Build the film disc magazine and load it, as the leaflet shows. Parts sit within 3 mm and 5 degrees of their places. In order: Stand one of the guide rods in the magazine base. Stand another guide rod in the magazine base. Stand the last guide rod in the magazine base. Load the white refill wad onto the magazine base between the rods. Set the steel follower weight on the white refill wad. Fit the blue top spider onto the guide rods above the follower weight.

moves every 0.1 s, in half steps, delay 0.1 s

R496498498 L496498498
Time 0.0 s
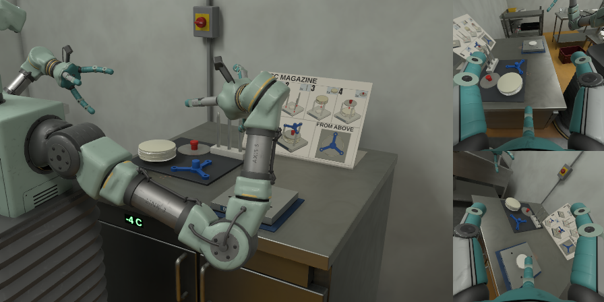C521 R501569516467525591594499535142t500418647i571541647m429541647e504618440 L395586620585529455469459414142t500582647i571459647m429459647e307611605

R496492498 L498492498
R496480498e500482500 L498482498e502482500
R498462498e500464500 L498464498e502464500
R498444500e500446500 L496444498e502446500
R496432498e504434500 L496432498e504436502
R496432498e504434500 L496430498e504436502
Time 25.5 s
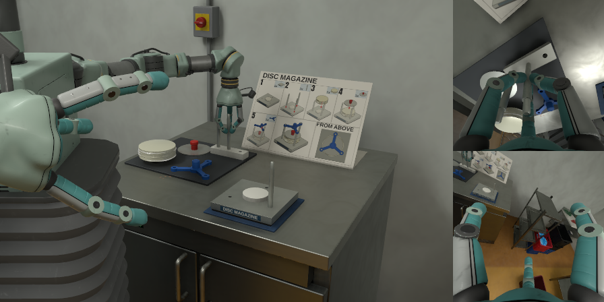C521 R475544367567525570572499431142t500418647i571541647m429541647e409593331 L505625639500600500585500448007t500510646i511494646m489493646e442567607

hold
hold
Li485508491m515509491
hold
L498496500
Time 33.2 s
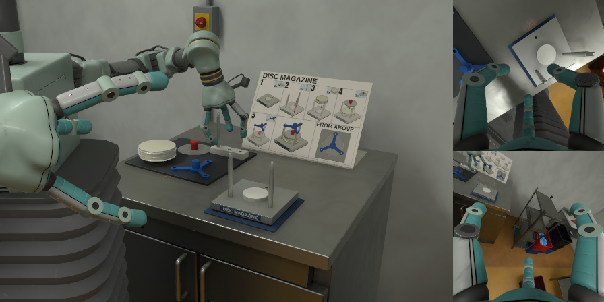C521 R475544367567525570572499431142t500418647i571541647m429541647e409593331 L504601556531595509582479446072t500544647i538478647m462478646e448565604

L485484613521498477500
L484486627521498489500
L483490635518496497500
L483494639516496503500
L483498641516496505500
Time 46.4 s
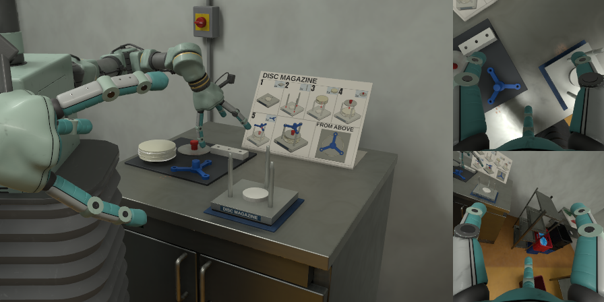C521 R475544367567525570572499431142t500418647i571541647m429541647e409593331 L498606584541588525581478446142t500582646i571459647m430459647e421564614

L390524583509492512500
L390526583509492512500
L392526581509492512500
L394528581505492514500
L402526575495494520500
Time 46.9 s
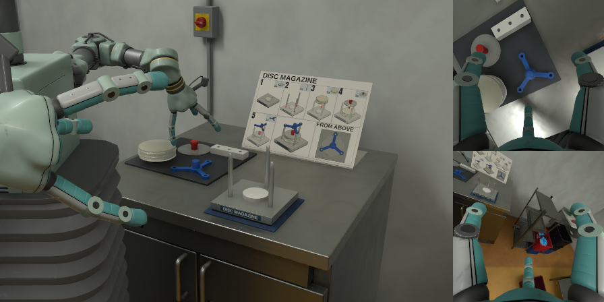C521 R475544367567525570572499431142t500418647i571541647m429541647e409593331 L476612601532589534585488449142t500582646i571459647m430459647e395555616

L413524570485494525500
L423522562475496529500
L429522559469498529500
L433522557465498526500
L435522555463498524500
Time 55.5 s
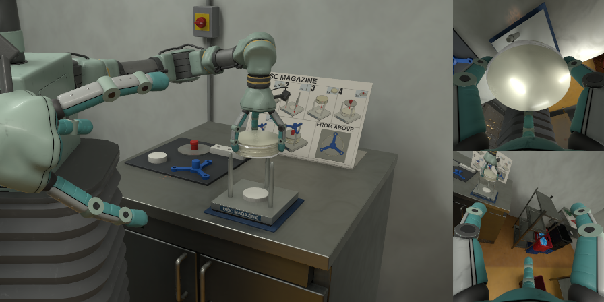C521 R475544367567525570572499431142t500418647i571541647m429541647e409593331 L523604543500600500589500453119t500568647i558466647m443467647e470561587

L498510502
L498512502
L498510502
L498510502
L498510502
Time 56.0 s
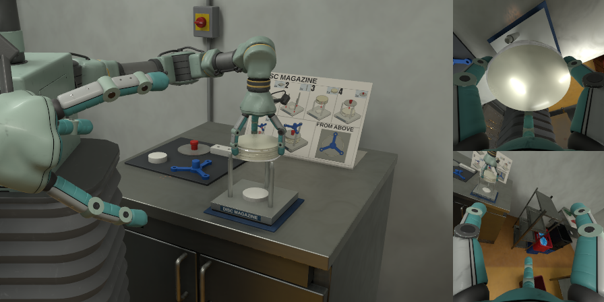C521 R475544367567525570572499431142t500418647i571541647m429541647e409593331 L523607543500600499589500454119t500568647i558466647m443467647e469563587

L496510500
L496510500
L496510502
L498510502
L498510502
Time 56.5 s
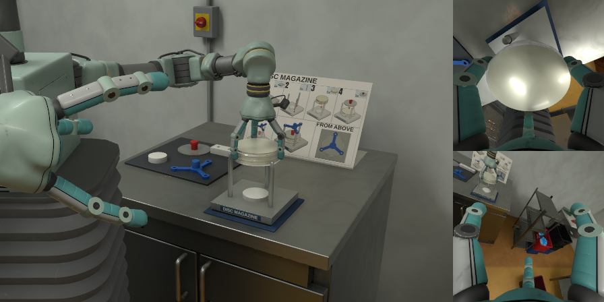C521 R475544367567525570572499431142t500418647i571541647m429541647e409593331 L522610543500600499589500453119t500568647i558466647m443467647e469565587

hold
hold
hold
L498516502
L498540502
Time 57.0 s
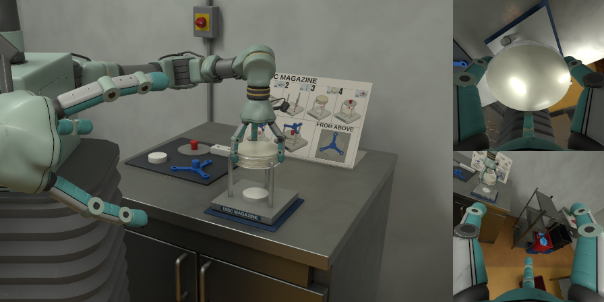C521 R475544367567525570572499431142t500418647i571541647m429541647e409593331 L522611543500600499589500454119t500568647i559466647m443467647e469566587

L498568502
L498584500
L498588500
L498584500
L498564500
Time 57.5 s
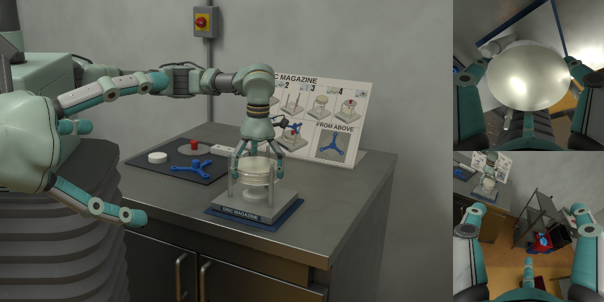C521 R475544367567525570572499431142t500418647i571541647m429541647e409593331 L523625543500600499589500453119t500568647i559466647m443467647e468574587

L496544502
L496522502
L496510502
hold
hold
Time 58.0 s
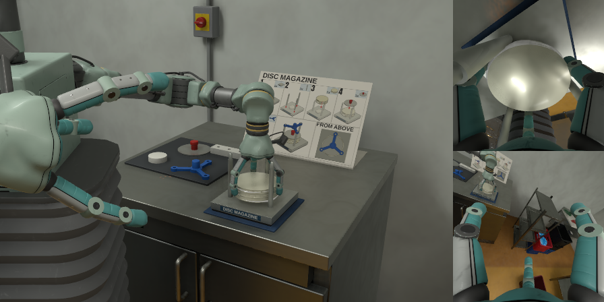C521 R475544367567525570572499431142t500418647i571541647m429541647e409593331 L523635542500600499589500454119t500568647i558466647m443467647e467580587

L498502502t500493501i490506501m510506501
Lt500498501i497502501m503502501
L498502502t500501500i501500500m499500500
Lt500502500i502499500m498499500
L498500502t500503500i503498500m497498500
L498494502t500504500i503498500m497498500
L498482502t500506500i505497500m495497500
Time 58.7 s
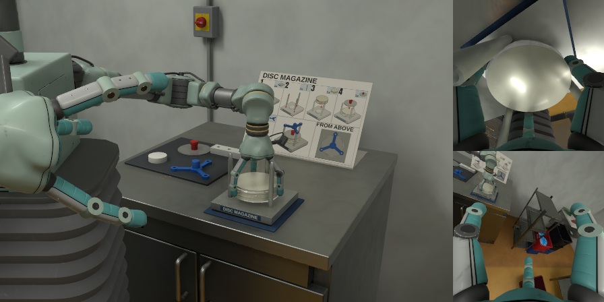C521 R475544367567525570572499431142t500418647i571541647m429541647e409593331 L523635542500600499589500454124t500571647i561465647m440466647e467580586

L498468502t500504500m496497500
L498452502m497498500
L496444502
L498450502m499499500
L498464502
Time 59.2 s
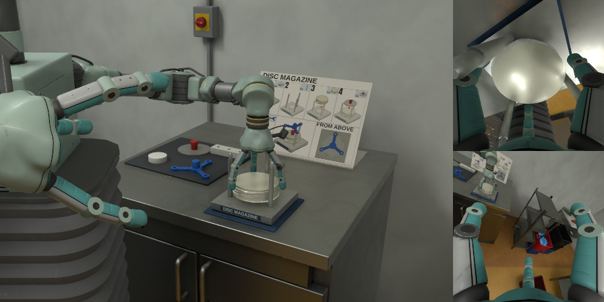C521 R475544367567525570572499431142t500418647i571541647m429541647e409593331 L523630542500600499589500454136t500577647i566462647m435463647e468576587

L498480502
hold
hold
hold
L498478502t500496500i497502500m503502500
L498454502t500488500i490506500m510506500e508478496
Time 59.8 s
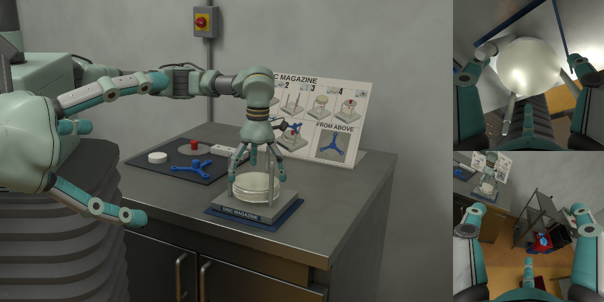C521 R475544367567525570572499431142t500418647i571541647m429541647e409593331 L523625542500600499589500453137t500577647i566462647m434462647e468574587

L498422502502500496500e508462498
L496404502502500492500t500491500i490505500m509505500
L491398512505500480500t500495500i490505500m509505500
L483406523506500468500t500496500i490506500m509505500
L474426541508500458500t500495500i490506500m509505500
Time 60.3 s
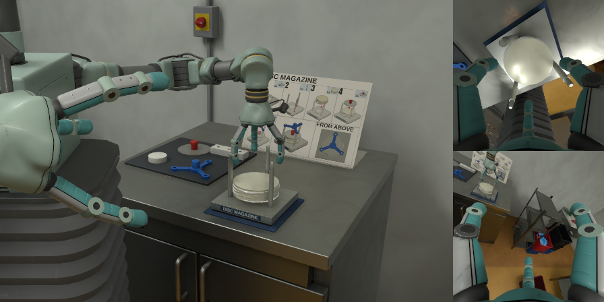C521 R475544367567525570572499431142t500418647i571541647m429541647e409593331 L523611543504600501588497453109t500563647i554469647m446469647e468566588

L467442556510500454500t500493500i490506500m509505500
L463462568514500455500t500492500i490506500m509506500
L458476576516500459500t500492500i490506500m510506500
L454488586520498465500t500492500i490506500m510506500
L449496600519498473500t500492500i491505500m511506500
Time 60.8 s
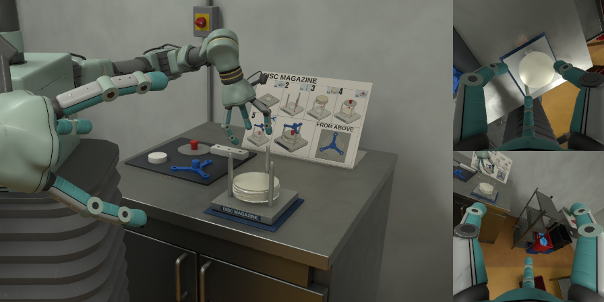C521 R475544367567525570572499431142t500418647i571541647m429541647e409593331 L518599552531595508585476452084t500555647i540477647m458476647e454563600

L447504612519496485500t500490500i495503500m505503500
L442510621518496497500t500488500i496502500m505503500
L442518625516496505500t500488500
L440524627516496509500t500494498i490506497m512507497
L442530625514496509500t500497500i499500500m501501500
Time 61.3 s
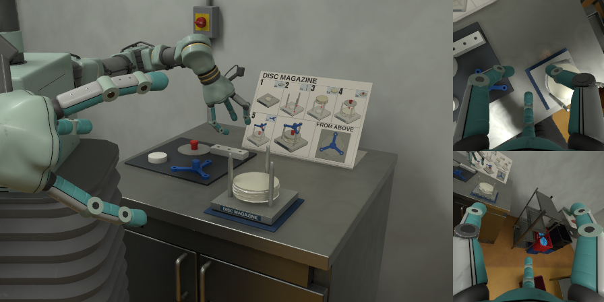C521 R475544367567525570572499431142t500418647i571541647m429541647e409593331 L507600577544587522582472450057t500538647i530483647m469482647e432563611

L440534625514496509500t500499500i501499500
L442536623514496507500m496497501
L442538621514496507500t500499500
L442540621514496507500
L442542621514496509500
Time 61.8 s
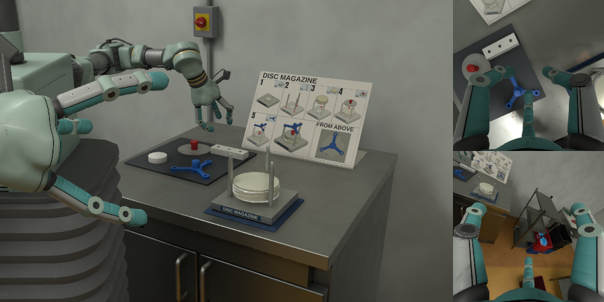C521 R475544367567525570572499431142t500418647i571541647m429541647e409593331 L495607603538587531585481450053t500535647i529483647m471483647e410560616

L442546619510496510500
L446546616503496514500
L453542604491498522500
L460536592481498527500
L466532582471498529500
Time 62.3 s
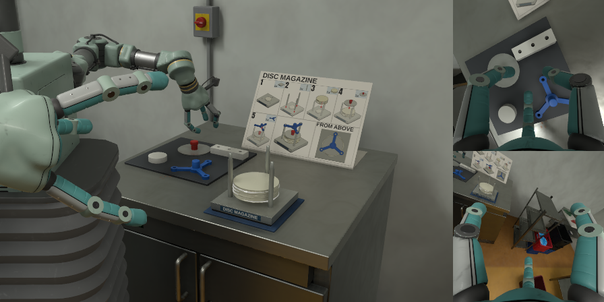C521 R475544367567525570572499431142t500418647i571541647m429541647e409593331 L485616625531588537587490451053t500535647i530483647m470483647e398557616

L468530575466498530500
L471530571465500528500
L471530567463500526500
L473532561467500522500
L475530553471500517500
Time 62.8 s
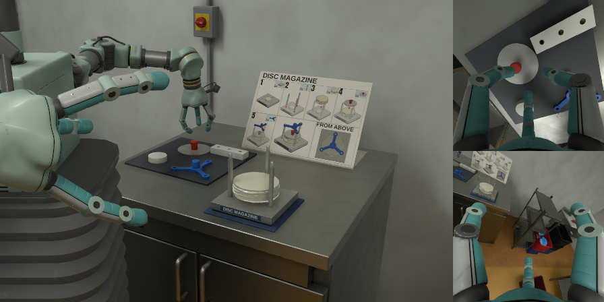C521 R475544367567525570572499431142t500418647i571541647m429541647e409593331 L477624642509599514588499453053t500535647i530483647m470482647e404559616

L480528539481500511500
L487522527490500508500
L491516514
L496508506
hold
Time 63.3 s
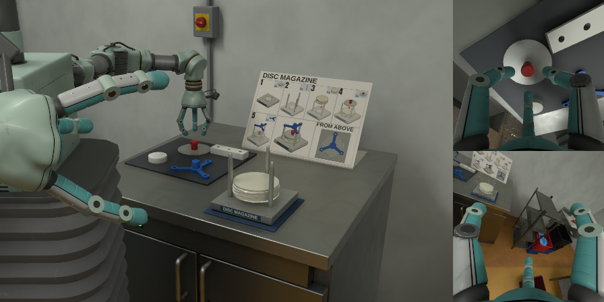C521 R475543367567525570572499431142t500418647i571541647m429541647e409593331 L474630650500600500589500454053t500535647i530483647m470482647e413563615

hold
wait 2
L498498498
L500498496
hold
hold
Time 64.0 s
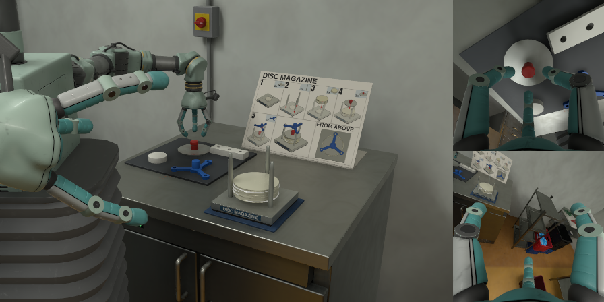C521 R475544367567525570572499431142t500418647i571541647m429541647e409593331 L474631650500600500589500453053t500535647i530483647m470482647e413564615

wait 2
L498504498t500495500i496503500m505503500
L496512500
L494528500t500495500m505503500
L492540500t500495500i496502500m505503500
L494550498t500495500i496502500m505503500
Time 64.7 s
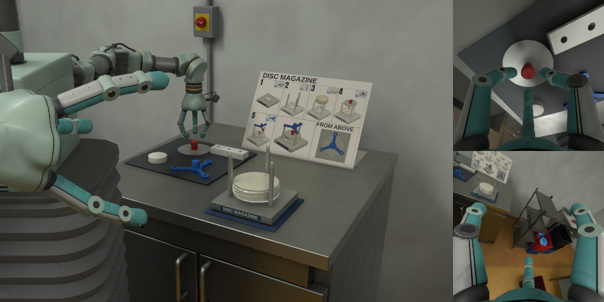C521 R475544367567525570572499431142t500418647i571541647m429541647e409593331 L474633650500600500589500453044t500530647i526485647m475485647e413564615

L496552498t500495500i496502500m505503500
L498542498t500495500i496502500m505503500
L498528500t500495500i496502500m505503500
L498514500t500495500i496502500m505503500
Lt500495500i496502500m505503500
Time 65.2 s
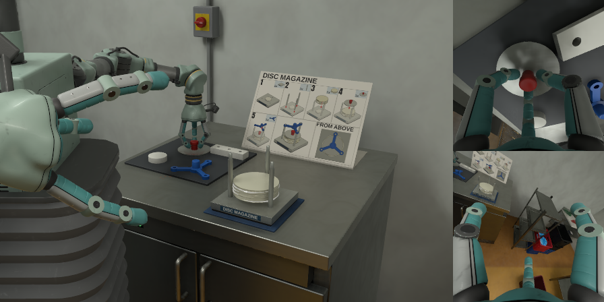C521 R475544367567525570572499431142t500418647i571541647m429541647e409593331 L473643650500600500589500453030t500523647i521488647m481489647e415566615

Lt500495500i496503500m505503500
Lt500495500i496503500m503502499
L498498500t500500499i496503500m501501499
Lt500494497i494504497m508505496
Lt500484492i482510489m521512488
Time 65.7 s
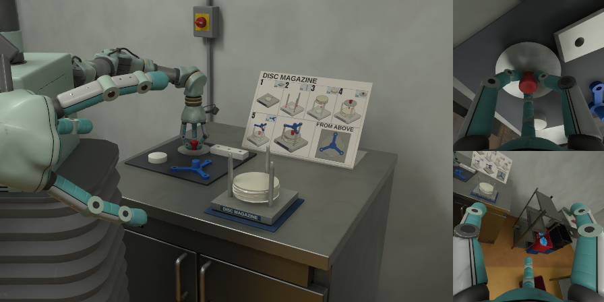C521 R475544367567525570572499431142t500418647i571541647m429541647e409593331 L473644650500600500589500454021t500519647i517491647m485491647e415567615

Lt500479489i476513484m527516482
Li477513485
Lm525515483
L498490500
L498480500
L498460498
L498436496t500478488i475514482m527517480
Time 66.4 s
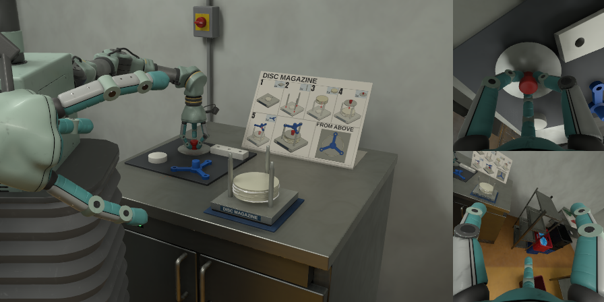C521 R475543367567525570572499431142t500418647i571541647m429541647e409593331 L473643650500600500589500454018t500517646i515491646m486491647e415567615

L505416478t500476486i472516479m530519477
L518400453t500474484i469518476m532520473
L532402423
L543412404
L547426390
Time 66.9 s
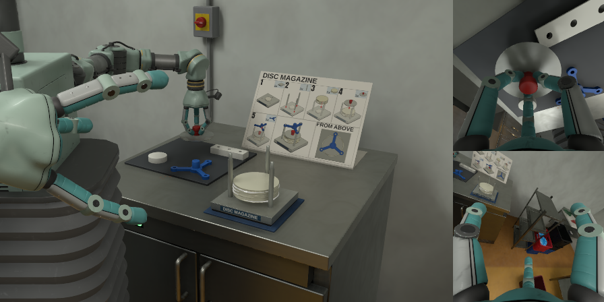C521 R475543367567525570572499431142t500418647i571541647m429541647e409593331 L477627642500600500588500453017t500517646i515491646m487492647e412563616

L552436382
L552442378
L554448376e546502494
L554454376e554500493
L554458374
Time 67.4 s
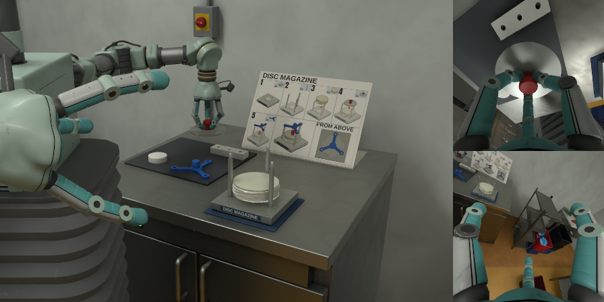C521 R475543367567525570572499431142t500418647i571541647m429541647e409593331 L488615619500600501589500454017t500517646i515491646m487492647e417563615

L554460374498500500500
L554462372
L554464374
L554466372
L554468372
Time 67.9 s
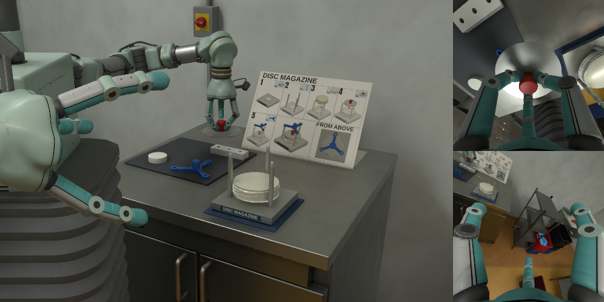C521 R475544367567525570572499431142t500418647i571541647m429541647e409593331 L500608593500600500589500454017t500517646i515491646m487492647e431563612

L556470373
L556472373
L556474373
L554478374
L554482374
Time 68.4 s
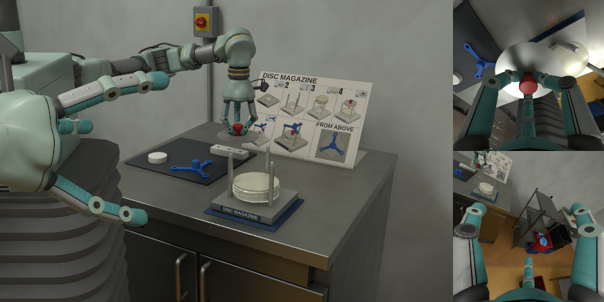C521 R475544367567525570572499431142t500418647i571541647m429541647e409593331 L512603567500600500589500454017t500517646i515491646m487492647e451563602

L550486384i469517476m531521473e587488430
L543490398
L534496422
L520502449
L511506473
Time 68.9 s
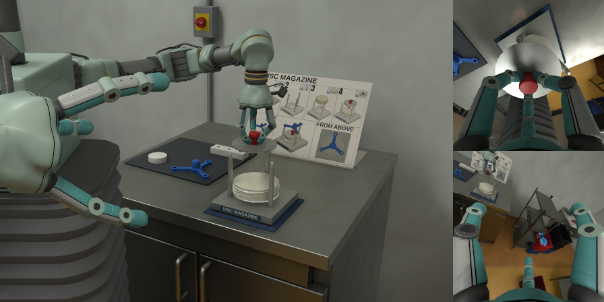C521 R475544367567525570572499431142t500418647i571541647m429541647e409593331 L521602545500600500589500453017t500517646i515491646m487492647e468561589

L502506490498500498500
hold
hold
hold
hold
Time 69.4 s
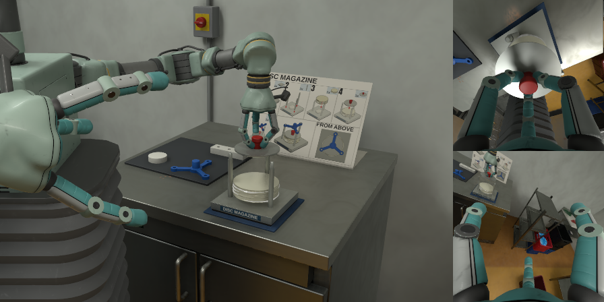C521 R475544367567525570572499431142t500418647i571541647m429541647e409593331 L523604542500600499589499453017t500517646i515491646m487492647e470562587

hold
hold
L496496504
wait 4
L496500502
L498508502
L498520502
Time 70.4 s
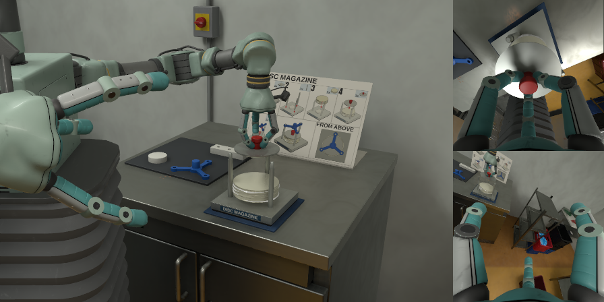C521 R475544367567525570572499431142t500418647i571541647m429541647e409593331 L523604543500600499589499453017t500517646i515491646m487492647e470563587

L498530502
L496544500500500502500
L496556500
L498566500
L498568502
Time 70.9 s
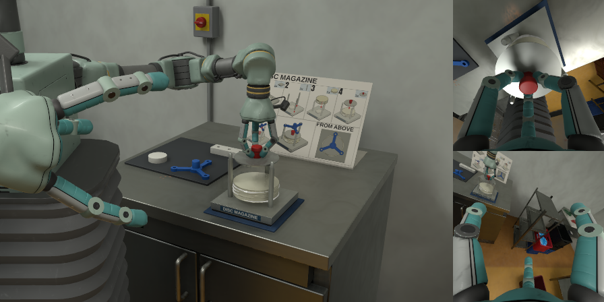C521 R475544367567525570572499431142t500418647i571541647m429541647e409593331 L523610543500600499589500453017t500517646i515491646m487492647e469567587

L498562502
L496550502
L496534502
L496520502
L498508502
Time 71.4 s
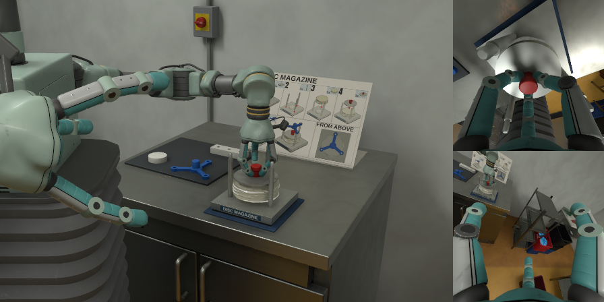C521 R475544367567525570572499431142t500418647i571541647m429541647e409593331 L522624543499600499589500454017t500517646i515491646m487492647e468575587

L498502502
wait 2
L498500500t500480489i476514483m525517482
Lt500493497i491505496m509506495
Lt500501500i501500500m499500500
Lt500502500i502499500m498499500
Lt500503500i502498500m498499500
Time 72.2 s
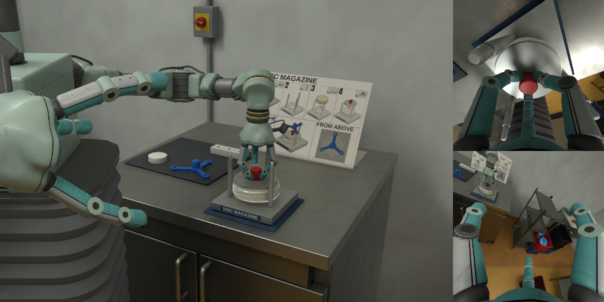C521 R475544367567525570572499431142t500418647i571541647m429541647e409593331 L523626543500600499589500453018t500517646i515491646m486491647e468576587

Lt500504500i503498500m497498500
Lt500513500i511494500m487493499
Lt500510500i509495500
hold
Lm496498500
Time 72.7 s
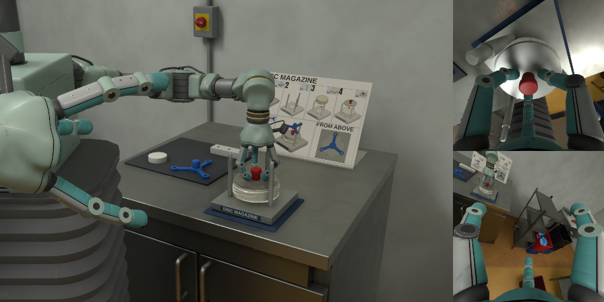C521 R475544367567525570572499431142t500418647i571541647m429541647e409593331 L523627542499600499588500453040t500529646i524486646m476486646e468576587

L498494504
L498476502m501501500
L498454502500500498500
L496424502500500496500
L494404506500500490500
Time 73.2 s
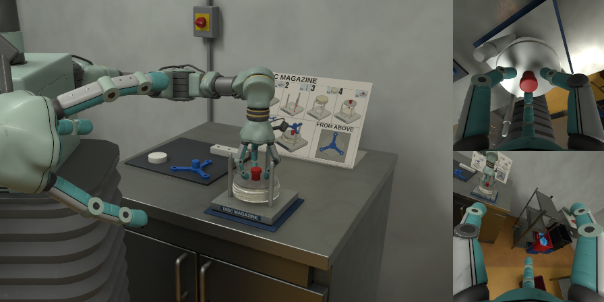C521 R475544367567525570572499431142t500418647i571541647m429541647e409593331 L523624542500600499589500453046t500531646i527484646m473484646e468574587

L483402515503502480500e481458525
L473416529508504468500
L458442548512506461500
L449466560514506457500
L443488567516508457500
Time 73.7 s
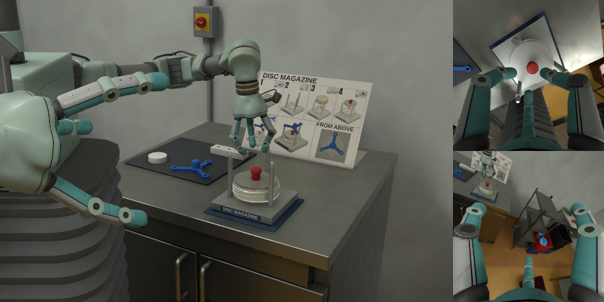C521 R475544367567525570572499431142t500418647i571541647m429541647e409593331 L520608545512599502587490452046t500531646i527484646m473485646e463567593

L443500569520510459500
L438510575524514467500
L434516581527516477500
L428524591526518491500
L423532596526520503500
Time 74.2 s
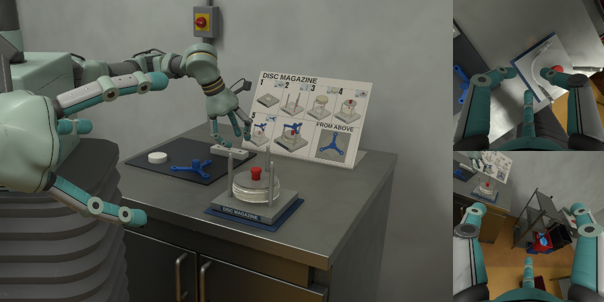C521 R475544367567525570572499431142t500418647i571541647m429541647e409593331 L509606561542590514577473442046t500531646i527484646m473485646e442567607

L423538600523520513500
L425540599521520519500
L434540591513518527500
L442536581502518534500
L448534572490514540500
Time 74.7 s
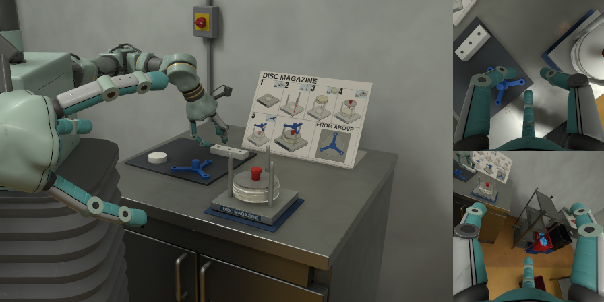C521 R475544367567525570572499431142t500418647i571541647m429541647e409593331 L494614581538590523569489429046t500531646i527484646m473485646e419564614

L453534568484514541500
L455536566478510539500
L455538564476510537500
L459538558476506531500
L464536550479504525500
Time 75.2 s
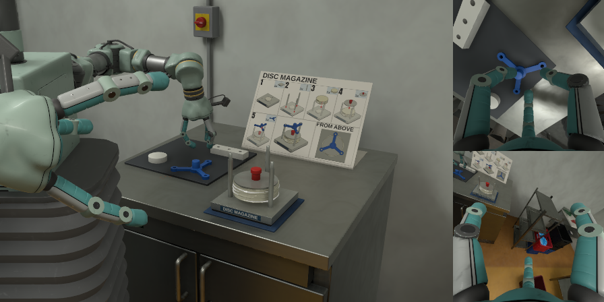C521 R475544367567525570572499431142t500418647i571541647m429541647e409593331 L483622595513599511563500423046t500531646i527484646m473485646e411561616

L472532537485502515500
L481526525492500510500
L489518512
L496510504
hold
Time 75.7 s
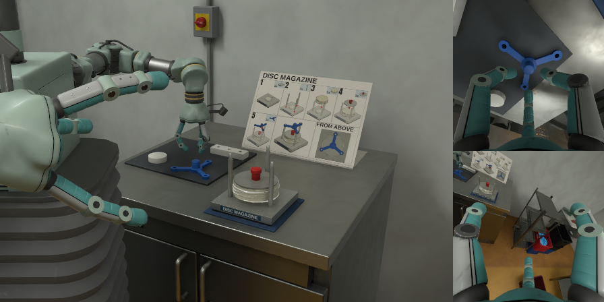C521 R475544367567525570572499431142t500418647i571541647m429541647e409593331 L478629602500600500562500422046t500531646i527484646m473485646e409561616

hold
hold
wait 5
L498504498t500496500i497502500m503502500
L498512498
L498528498t500496500
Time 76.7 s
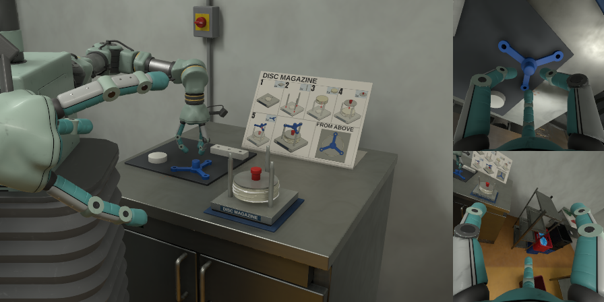C521 R475544367567525570572499431142t500418647i571541647m429541647e409593331 L478630602500600500562500422043t500529646i526485646m474485646e409561616

L496542500t500496500i497502500m503502500
L496552500t500496500i497502500m503502500
L498552500t500496500i497502500
L498542500t500496500i497502500m503501500
L498528500t500496500i497502500m503501500
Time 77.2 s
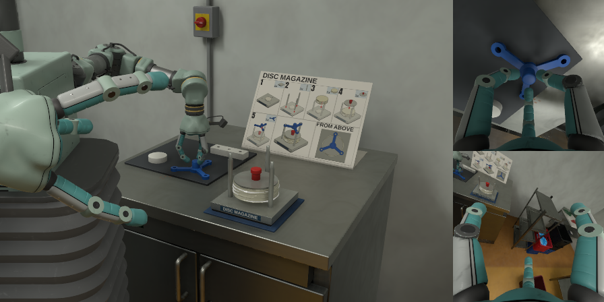C521 R475544367567525570572499431142t500418647i571541647m429541647e409593331 L478639602500600500562500422032t500523646i521488646m478488646e410563616

L498514500t500496500i497502500m503501500
L498506500t500498500i497502500m503502500
L498502500t500501500i497502500m503502500
Lt500502500i496502500m503502500
Lm503502500
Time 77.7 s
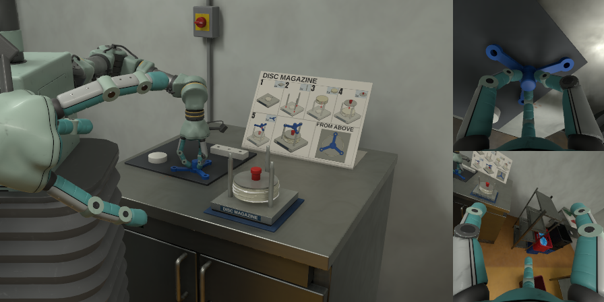C521 R475544367567525570572499431142t500418647i571541647m429541647e409593331 L478643602500600500562500422025t500521646i517490646m483490646e411564616

Li501499500m503502500
Lt500495498i494503497m505503497
Lt500485493i481511489m518510490
Lt500476487i470517479m528516480
Lt500478489i472515481m526514482
Lt500479489
hold
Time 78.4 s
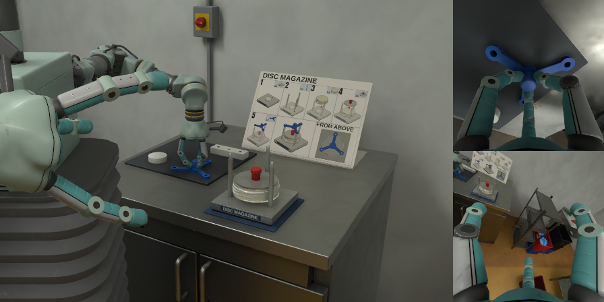C521 R475544367567525570572499431142t500418647i571541647m429541647e409593331 L478643602500600500562500422019t500518645i515491645m485492645e411564616

Lt500480489
Li474516481
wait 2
L500488498
L502476494
L513460481
L526448463
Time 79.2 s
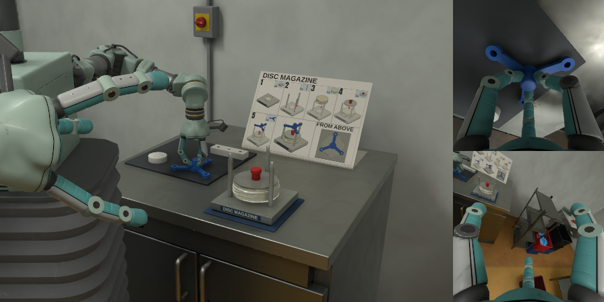C521 R475544367567525570572499431142t500418647i571541647m429541647e409593331 L478642602500600500562500422019t500518645i515491645m485492645e411564616

L541436442t500479488i472516480m527514481
L554428425t500477487i469518477m530516478
L564426413
L569426405
L571428403500498500500
